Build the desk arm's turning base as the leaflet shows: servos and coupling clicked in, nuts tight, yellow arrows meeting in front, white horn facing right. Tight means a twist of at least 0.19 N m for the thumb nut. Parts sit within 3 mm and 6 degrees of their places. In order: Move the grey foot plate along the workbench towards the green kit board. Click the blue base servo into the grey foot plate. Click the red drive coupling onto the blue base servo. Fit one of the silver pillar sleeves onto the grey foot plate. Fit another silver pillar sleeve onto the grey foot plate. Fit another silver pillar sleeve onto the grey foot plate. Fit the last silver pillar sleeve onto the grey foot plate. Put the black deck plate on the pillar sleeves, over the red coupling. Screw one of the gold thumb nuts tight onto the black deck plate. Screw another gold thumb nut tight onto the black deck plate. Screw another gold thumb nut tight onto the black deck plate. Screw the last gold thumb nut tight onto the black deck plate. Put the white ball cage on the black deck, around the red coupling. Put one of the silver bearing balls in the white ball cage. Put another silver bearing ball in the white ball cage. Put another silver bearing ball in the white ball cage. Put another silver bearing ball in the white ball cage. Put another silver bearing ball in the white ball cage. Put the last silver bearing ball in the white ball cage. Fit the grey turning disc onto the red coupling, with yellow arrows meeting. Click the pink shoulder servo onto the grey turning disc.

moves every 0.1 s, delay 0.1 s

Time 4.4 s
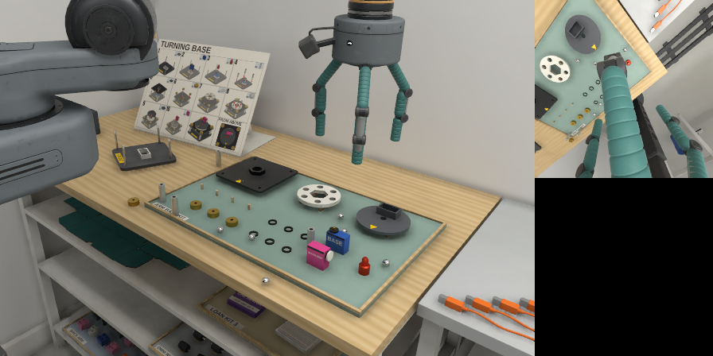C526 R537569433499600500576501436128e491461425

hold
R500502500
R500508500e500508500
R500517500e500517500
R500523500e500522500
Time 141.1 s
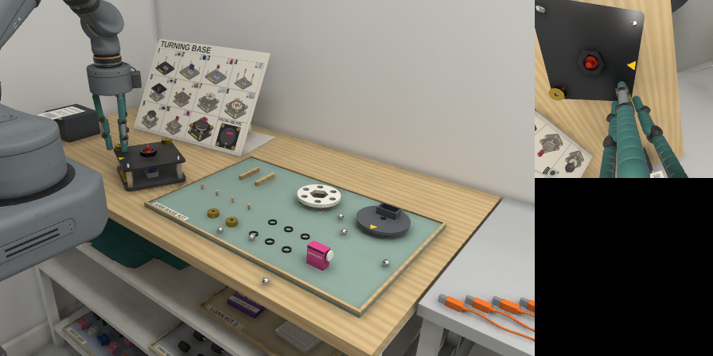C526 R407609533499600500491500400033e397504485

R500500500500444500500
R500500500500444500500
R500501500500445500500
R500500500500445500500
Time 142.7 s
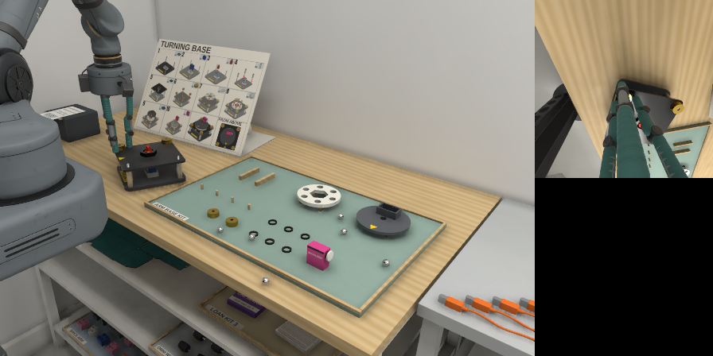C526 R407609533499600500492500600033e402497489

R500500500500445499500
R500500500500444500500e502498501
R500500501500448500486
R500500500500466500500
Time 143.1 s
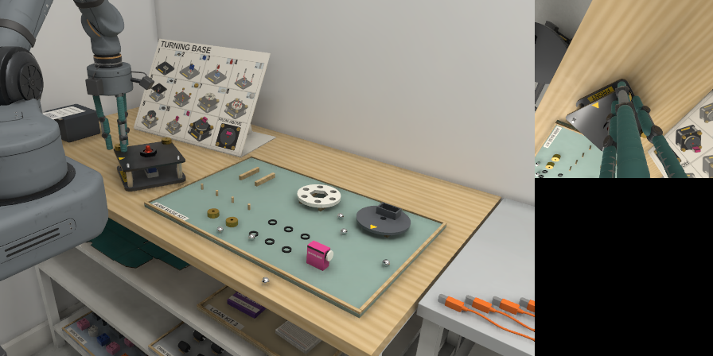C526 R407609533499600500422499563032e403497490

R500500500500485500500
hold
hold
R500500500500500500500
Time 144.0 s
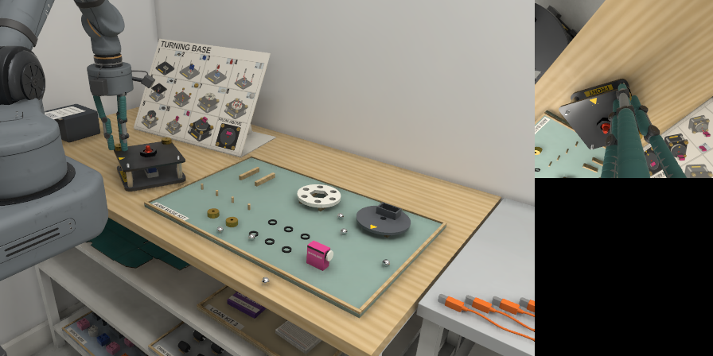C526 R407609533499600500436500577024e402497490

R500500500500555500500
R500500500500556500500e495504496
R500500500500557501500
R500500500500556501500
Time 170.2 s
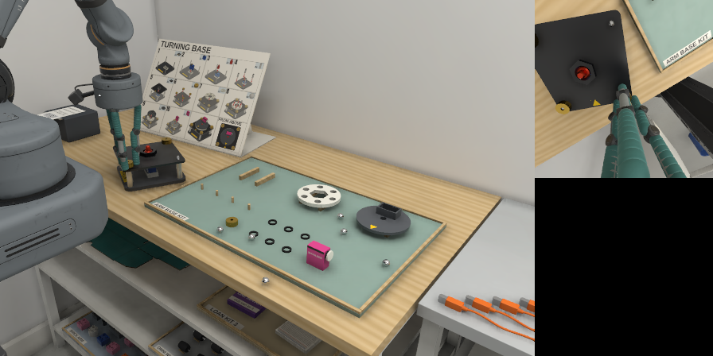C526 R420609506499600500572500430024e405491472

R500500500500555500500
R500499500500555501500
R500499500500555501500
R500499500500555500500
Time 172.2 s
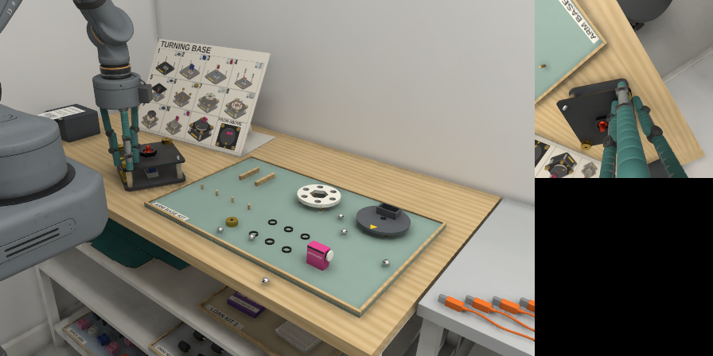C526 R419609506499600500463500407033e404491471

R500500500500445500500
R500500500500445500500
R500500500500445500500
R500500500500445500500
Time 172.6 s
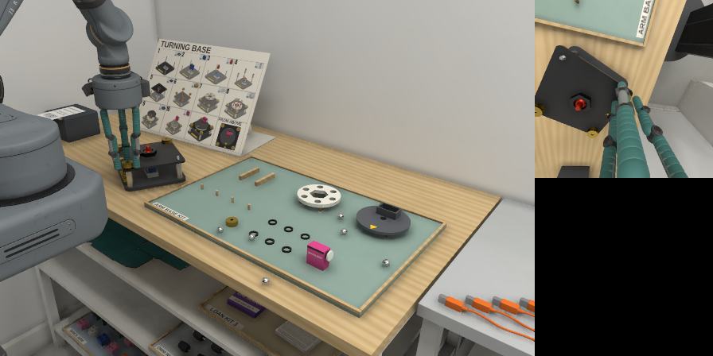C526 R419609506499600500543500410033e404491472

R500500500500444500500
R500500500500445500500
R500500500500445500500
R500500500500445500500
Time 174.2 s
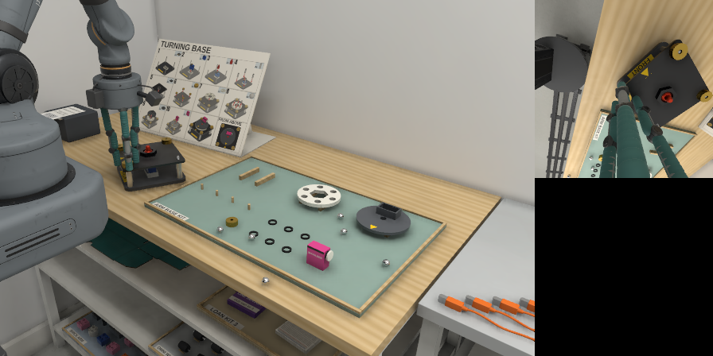C526 R419609506499600500442500582033e409487476

R500500500500485500500
hold
hold
hold
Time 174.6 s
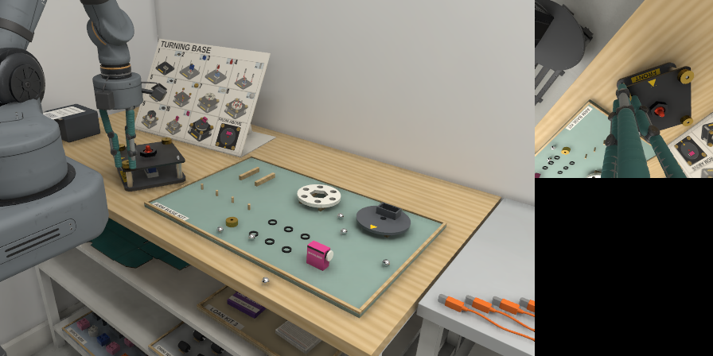C526 R420609506499600500425500567024e410487476

hold
R499500500500523500500
R499500500500546500500
R499500500500555500500
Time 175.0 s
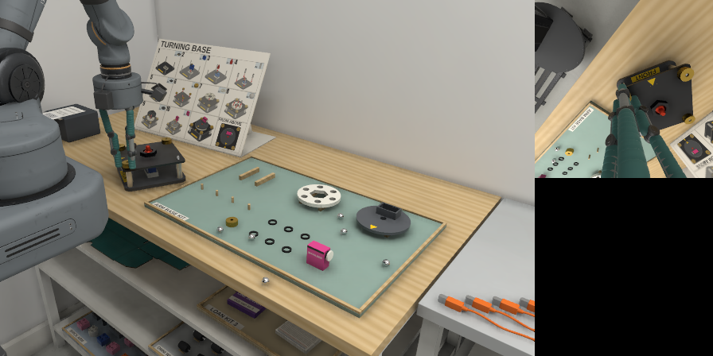C526 R420609506499600500443500582024e409487476

R499500500500556500500e494504496
R499500500500556500500
R499500500500556500500
R500500500500556501500
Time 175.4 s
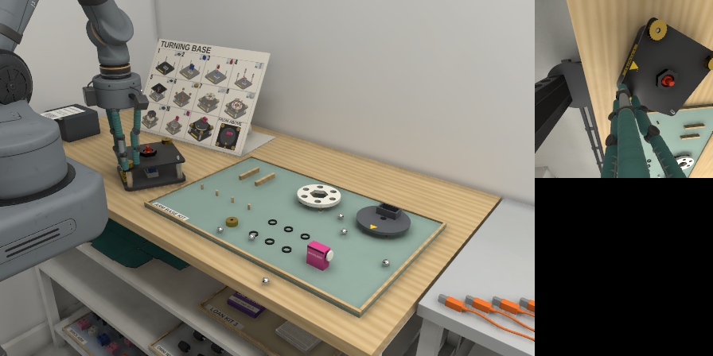C526 R420609506500600500521500598024e407488475

R500500500500556501500
R499500500500556500500
R499500500500556500500
R499500500500555500500
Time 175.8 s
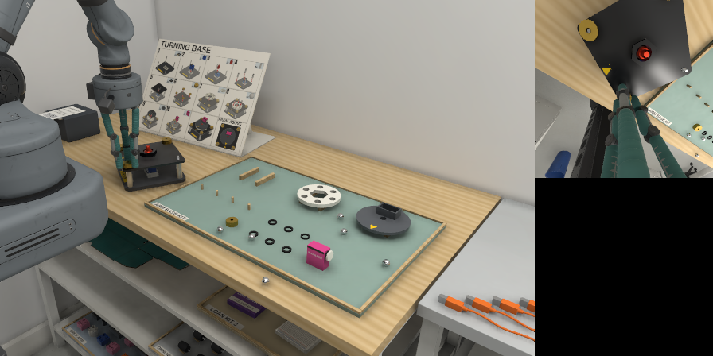C526 R420609506500600500587501550024e406489474

R500500500500555501500e497504495
R500500500500556501500
R499500500500556500500
R499500500500555500500
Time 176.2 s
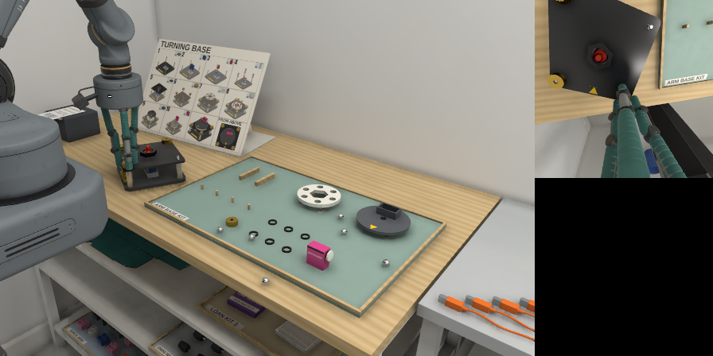C526 R420609506499600500595501470024e405490473

R500500500500555500500
R500500500500556500500
R500500500500556500500
R500500500500556500500
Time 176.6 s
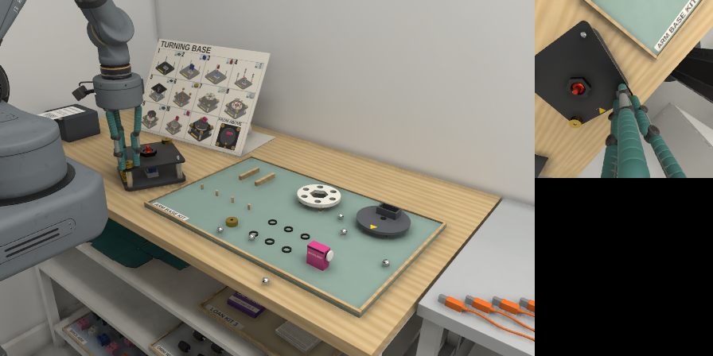C526 R419609506499600500542500409024e405491472

R500501500500556500500
R500501500500555500500
R500501500500555500500e496505495
R500501500500556500500
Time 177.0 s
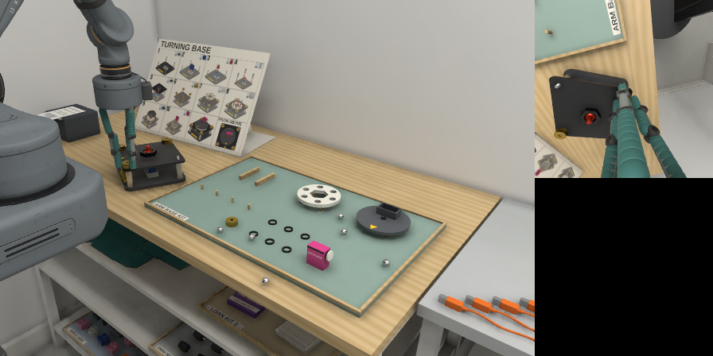C526 R419609506499600500462500408024e404492471

R500501500500556500500
R500501500500556500500
R500501500500555500500
R500501500500555500500
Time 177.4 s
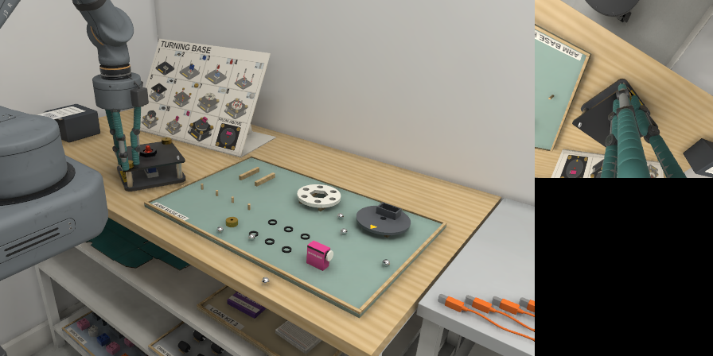C526 R419609506499600500406499466024e403493470

R500501500500548500510
R500501500500510500509
R500500500500468500500
R500500500500448500500
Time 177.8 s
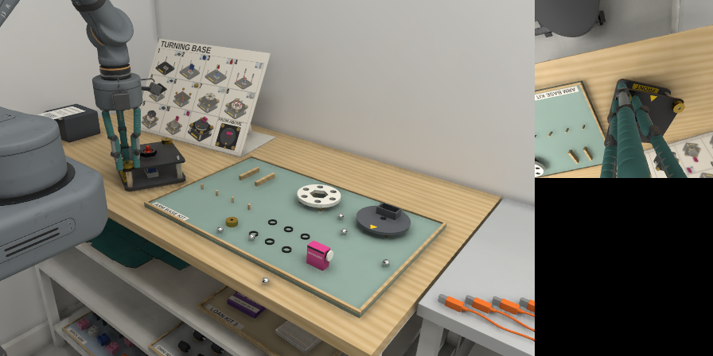C526 R419610506499600500400499502033e403493470

R500500500500444500500e500500500
R500500500500444500500
R500499500500444500500
R500500501500445500500
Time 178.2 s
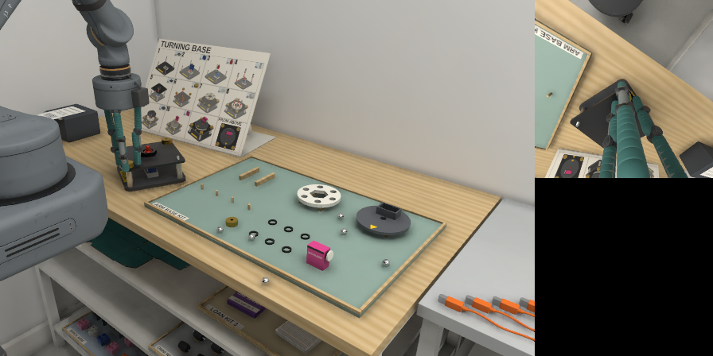C526 R419610506499600500431500428033e403493471

R500500500500445500500
R500500500500445500500
R500500500500444500500
R500500500500444500500e501499501
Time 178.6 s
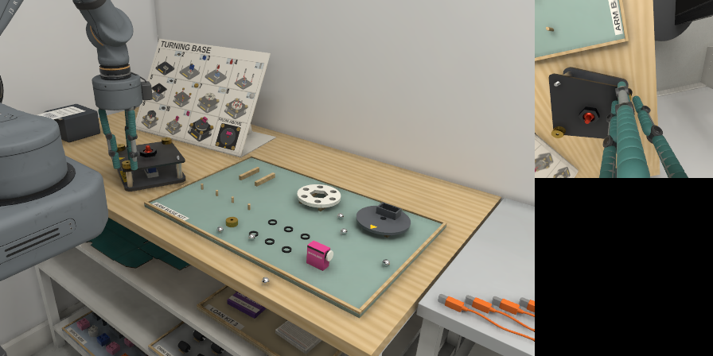C526 R419610506500600500506500400033e404491472

R500500500500445501500
R500500500500445500500
R501500501500445500500
R500500500500445500500
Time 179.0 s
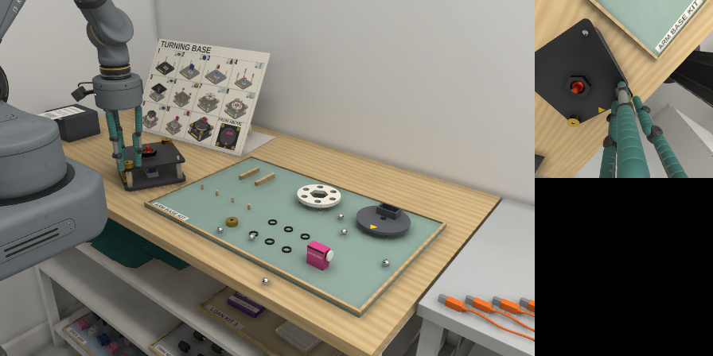C526 R419610506500600500578500437033e405490473

R499500500500444500500
R499500500500444500500e501501502
R500500500500445500500
R500500499500445500500
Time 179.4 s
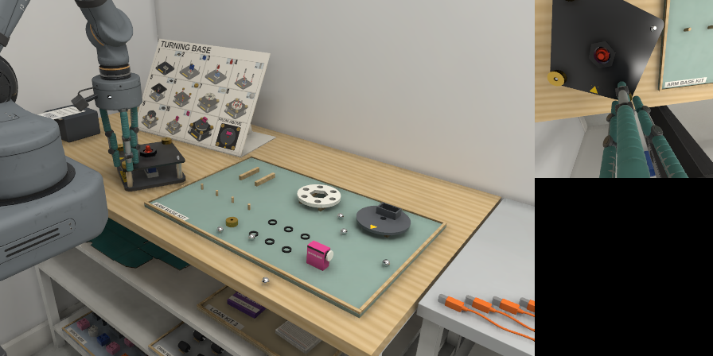C526 R419610506499600500599501515033e406490473

R501500500500445500500
R501500501500445500500
R500500500500445500500
R499500500500445500500
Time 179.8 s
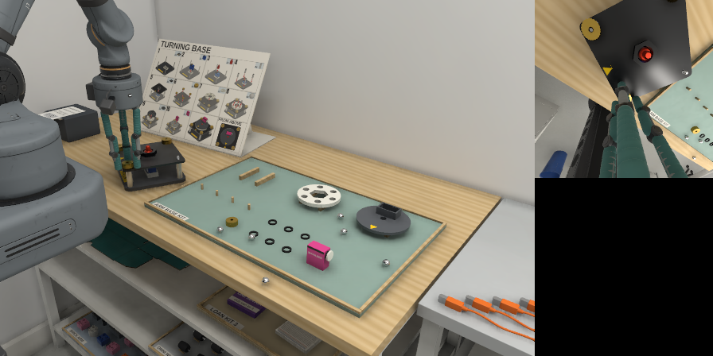C526 R420610506499600500557500582033e407488475

R500500500500444500500e501499501
R500500500500445500500
R499500499500445500500
R500500500500445500500
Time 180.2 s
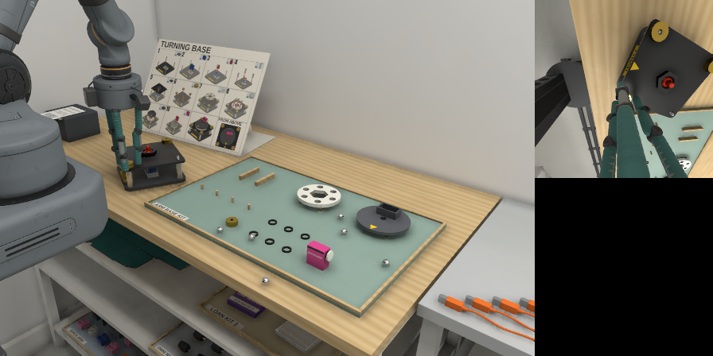C526 R419610506499600500478500597033e408487476

R501500500500448500486
R500500500500465500500
R499500500500484500500
hold
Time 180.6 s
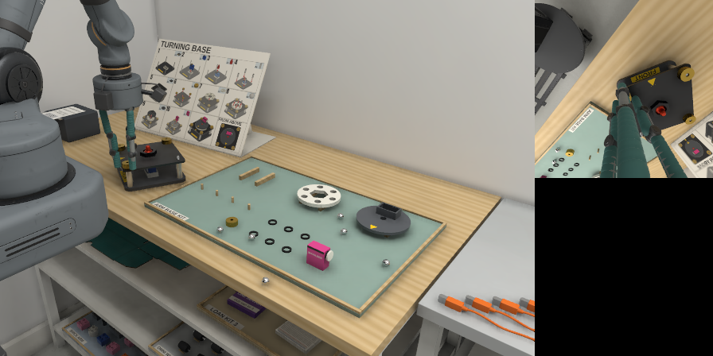C526 R420610506499600500425500566025e410487477

hold
R499500500500524500500
R499500500500547500500
R499500500500556500500
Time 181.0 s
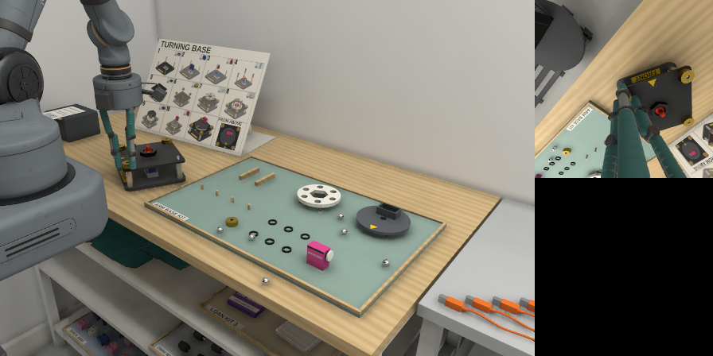C526 R420610506499600500440500580024e409487476

R499500500500557500500e494503495
R499500500500557500500
R499500500500556500500
R499500500500557501500
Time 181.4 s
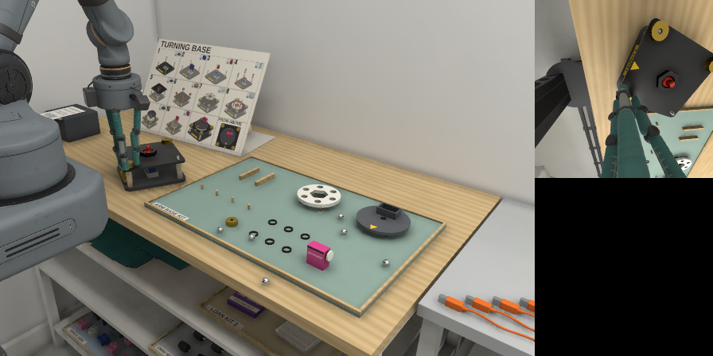C526 R420610506500600500519500598024e407488475

R499500500500557501500
R499500500500556500500
R499500500500556500500
R499500500500556501500e497504496
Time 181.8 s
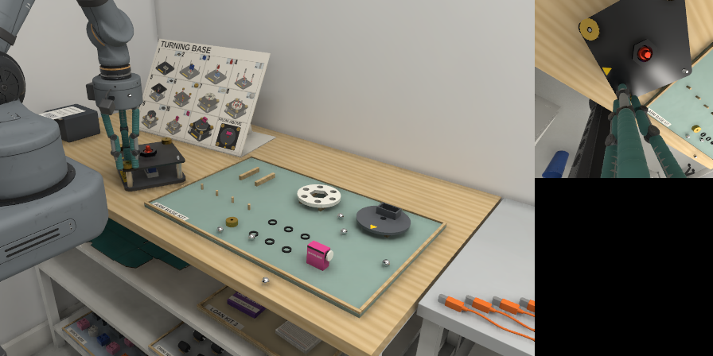C526 R420610506500600500586500552024e406489474

R500500500500557501500
R499500500500557500500
R500500500500556500500
R500500500500556500500
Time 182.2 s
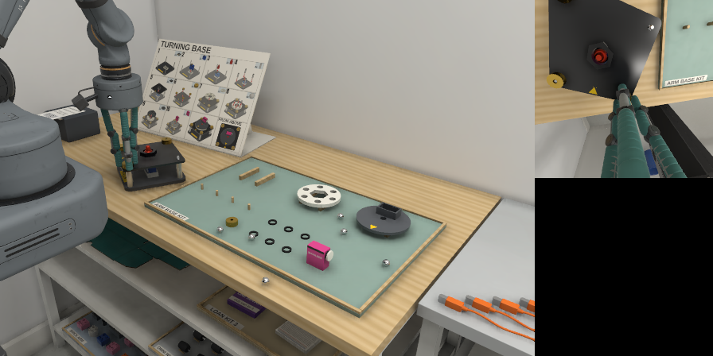C526 R420610506499600500596500471024e405490473

R500500500500556500500
R500500500500556500500
R500500500500556500500
R500500500500556500500e497503496
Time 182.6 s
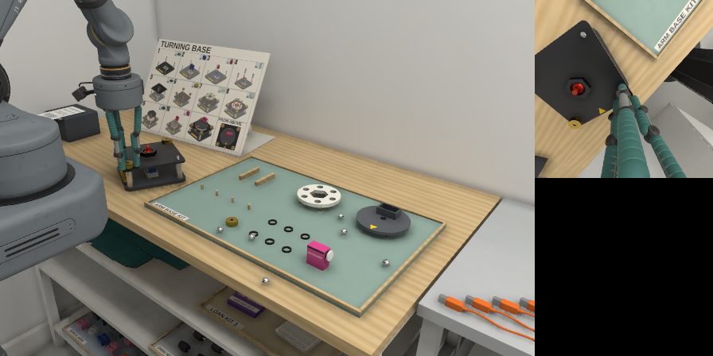C526 R419610506499600500543500409024e405491472

R500500500500556500500
R500500500500555500500
R500500500500555500500
R500500500500556500500
